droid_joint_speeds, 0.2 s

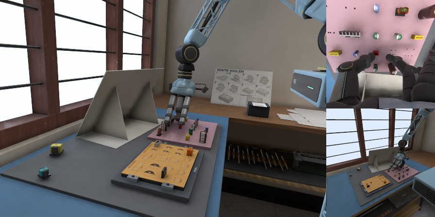R joints 39 46 35 124 -51 26 -57, 578 -65 70, -1 8 -100, -5 100 8, 29, tips 0 -27 176, 30 124 157, 0 25 178, -30 118 163. Torso joints 596. Base. Camera 347 827 330, 33 -92 -23, -94 -35 6

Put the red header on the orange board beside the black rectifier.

[0.08, 0.03, -0.02, -0.02, -0.01, -0.01, -0.10, 0.81, 0.000, 0.000, 0.000, 0.000, 0.000, 0.000, 0.000, 0.000, 0.000, 0.000, 0.000, 0.000, 0.004, 0.000, 0.000, 0.00]
